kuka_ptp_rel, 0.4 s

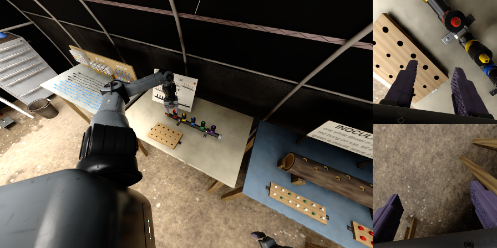R joints 7 -2 -10 92 -2 -99 12, 469 -163 925, 0 0 -100, 0 100 0, 94. L joints -36 69 34 78 -84 -16 -32, 254 686 1016, 0 0 -100, 99 -13 0, 48. Torso joints 597. Base. Head 73 55. Camera 181 69 1720, 16 55 -82, 96 -29 0

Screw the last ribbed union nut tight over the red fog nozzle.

END
